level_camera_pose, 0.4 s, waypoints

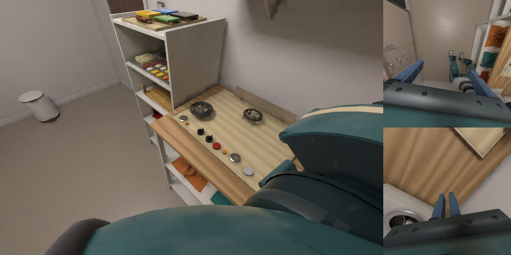R 660 414 349, 0 100 -1, -2 1 100, 10. L -413 71 0, 0 100 0, 83 0 56, 110. Base. Head -34 46. Camera 564, 0 72 70, 100 0 0
R665603337500600499498501600010 L397518250500600500583500556110 B500500500 E500500

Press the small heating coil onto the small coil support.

R635604361499600499524501597036
